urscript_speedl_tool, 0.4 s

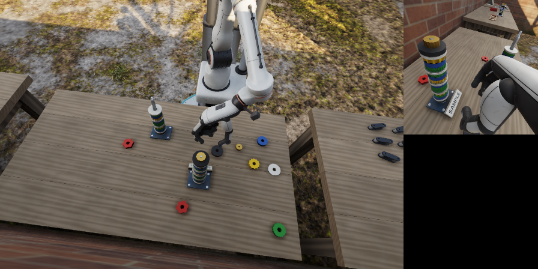R 65 699 351, -6 91 -42, -99 -1 13, 34, tips 22 28 161, 22 104 163, 9 62 105, -14 57 93, -30 56 84. Base. Camera 853, 3 87 49, 100 -4 0

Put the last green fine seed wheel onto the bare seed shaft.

speedl(in_tool([0.100, -0.176, 0.119, 0.29, -0.01, -0.63]), a=5)
rq_move(191)
set_thumb([0.000, 0.000, 0.000])
set_index([0.000, 0.000, 0.000])
set_middle([0.000, 0.000, 0.000])
set_ring([0.000, 0.000, 0.000])
set_little([0.000, 0.000, 0.000])
set_base([0.000, 0.000, 0.000])
